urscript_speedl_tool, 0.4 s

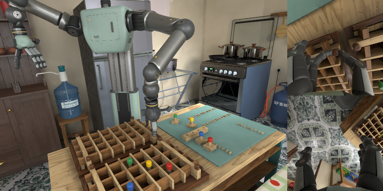R -590 101 887, 0 100 0, 97 0 -23, 126, tips 0 -75 145, 23 74 147, 0 74 147, -23 74 147. L 21 458 779, 1 100 9, 11 8 -99, 11, tips 0 15 144, 23 -78 145, 0 -13 146, -23 -78 145. Base. Camera 542, -2 32 95, 100 6 0

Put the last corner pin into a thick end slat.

speedl(in_tool([0.000, 0.000, 0.000, 0.00, 0.00, 0.00]), a=5) # right
rq_move(0) # right
set_thumb([0.000, 0.000, 0.000]) # right
set_index([0.000, 0.000, 0.000]) # right
set_middle([0.000, 0.000, 0.000]) # right
set_ring([0.000, 0.000, 0.000]) # right
speedl(in_tool([0.001, -0.001, -0.015, 0.00, 0.00, 0.00]), a=5) # left
rq_move(227) # left
set_thumb([0.000, 0.035, 0.014]) # left
set_index([0.000, 0.000, 0.000]) # left
set_middle([0.000, -0.049, 0.022]) # left
set_ring([0.000, 0.000, 0.000]) # left
set_base([0.000, 0.000, 0.000])
